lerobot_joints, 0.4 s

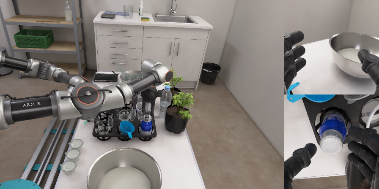R joints 83 13 -57 26 -124 100 136, 747 -245 145, -5 -5 -100, 61 79 -7, 46, tips 0 -32 144, 23 32 146, 0 32 146, -23 32 146. L joints 60 11 -76 92 -156 10 -54, 543 -245 203, 36 -93 0, -93 -36 0, 80, tips 0 50 146, 23 -48 147, 0 -48 147, -23 -48 147. Torso joints 569. Base. Camera 281 -874 741, 48 70 -53, 85 -53 6
{"right_j1.pos": 82.8, "right_j2.pos": 13.4, "right_j3.pos": -57.2, "right_j4.pos": 26.2, "right_j5.pos": -123.8, "right_j6.pos": 99.9, "right_j7.pos": 136.4, "right_grip.pos": 36, "right_thumb_x.pos": 0.0, "right_thumb_y.pos": -31.8, "right_thumb_z.pos": 144.4, "right_index_x.pos": 23.0, "right_index_y.pos": 31.8, "right_index_z.pos": 146.4, "right_middle_x.pos": 0.0, "right_middle_y.pos": 31.9, "right_middle_z.pos": 146.4, "right_ring_x.pos": -23.0, "right_ring_y.pos": 31.9, "right_ring_z.pos": 146.4, "left_j1.pos": 60.4, "left_j2.pos": 10.9, "left_j3.pos": -75.6, "left_j4.pos": 91.8, "left_j5.pos": -155.9, "left_j6.pos": 10.2, "left_j7.pos": -53.6, "left_grip.pos": 63, "left_thumb_x.pos": 0.0, "left_thumb_y.pos": 49.6, "left_thumb_z.pos": 145.6, "left_index_x.pos": 23.0, "left_index_y.pos": -47.6, "left_index_z.pos": 146.9, "left_middle_x.pos": 0.0, "left_middle_y.pos": -47.6, "left_middle_z.pos": 146.9, "left_ring_x.pos": -23.0, "left_ring_y.pos": -47.6, "left_ring_z.pos": 146.9, "t1.pos": 569.4, "forward.pos": 0.0, "left.pos": 0.0, "turn_left.pos": 0.0}

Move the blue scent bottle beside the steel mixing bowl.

{"right_j1.pos": 81.6, "right_j2.pos": 13.1, "right_j3.pos": -57.7, "right_j4.pos": 25.6, "right_j5.pos": -124.1, "right_j6.pos": 98.4, "right_j7.pos": 136.2, "right_grip.pos": 36, "right_thumb_x.pos": 0.0, "right_thumb_y.pos": -33.0, "right_thumb_z.pos": 144.7, "right_index_x.pos": 23.0, "right_index_y.pos": 30.8, "right_index_z.pos": 146.1, "right_middle_x.pos": 0.0, "right_middle_y.pos": 30.8, "right_middle_z.pos": 146.1, "right_ring_x.pos": -23.0, "right_ring_y.pos": 30.8, "right_ring_z.pos": 146.1, "left_j1.pos": 60.4, "left_j2.pos": 10.9, "left_j3.pos": -75.7, "left_j4.pos": 91.8, "left_j5.pos": -155.8, "left_j6.pos": 10.2, "left_j7.pos": -53.5, "left_grip.pos": 64, "left_thumb_x.pos": 0.0, "left_thumb_y.pos": 50.1, "left_thumb_z.pos": 145.5, "left_index_x.pos": 23.0, "left_index_y.pos": -48.7, "left_index_z.pos": 146.9, "left_middle_x.pos": 0.0, "left_middle_y.pos": -48.7, "left_middle_z.pos": 146.9, "left_ring_x.pos": -23.0, "left_ring_y.pos": -48.7, "left_ring_z.pos": 146.9, "t1.pos": 569.4, "forward.pos": -0.2, "left.pos": -0.1, "turn_left.pos": 0.0}
